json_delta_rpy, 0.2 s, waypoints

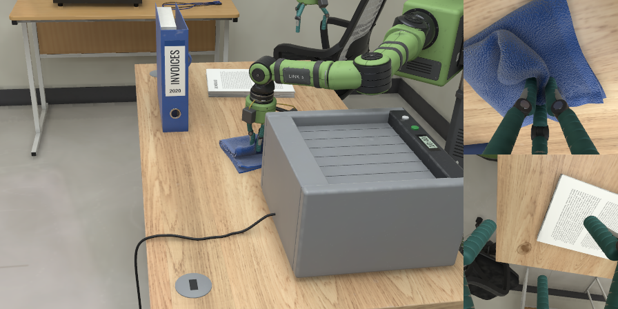R 474 54 225, 0 0 -100, 0 100 0, 102. L 322 565 39, 6 -4 -100, -84 53 -7, 11. Camera -484 1851 839, 50 -72 -48, -81 -58 4

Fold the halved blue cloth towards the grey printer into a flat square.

{"right": {"position": {"x": -0.1, "y": -0.1, "z": 0.1}}, "left": {"position": {"x": -5.8, "y": 2.8, "z": 14.0}, "rotation": {"roll": 0.0, "pitch": -0.1, "yaw": 0.0}, "grip": 0.05}}
